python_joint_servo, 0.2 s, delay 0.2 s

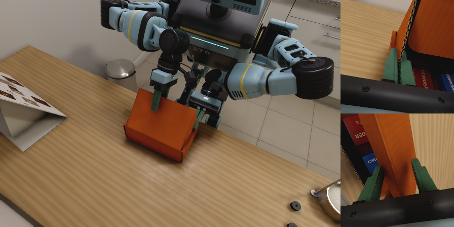R joints 144 17 -90 95 -99 88 -12, 580 -25 955, 47 1 -89, 89 0 47, 48. L joints 146 24 -123 132 -163 94 122, 559 104 895, 97 1 -24, 1 -100 -1, 2. Torso joints 271. Base. Camera 965 204 1474, -56 -27 -78, -47 88 4
right.servo_j([2.508, 0.296, -1.567, 1.663, -1.730, 1.536, -0.202])
right.gripper.move(0.048)
left.servo_j([2.555, 0.424, -2.155, 2.307, -2.840, 1.636, 2.133])
left.gripper.move(0.002)
torso.move(0.271)
base.move(0.000, 0.000, 0.000)

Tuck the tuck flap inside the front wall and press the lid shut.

right.servo_j([2.508, 0.296, -1.569, 1.660, -1.735, 1.535, -0.199])
right.gripper.move(0.029)
left.servo_j([2.554, 0.429, -2.157, 2.315, -2.851, 1.631, 2.138])
left.gripper.move(0.000)
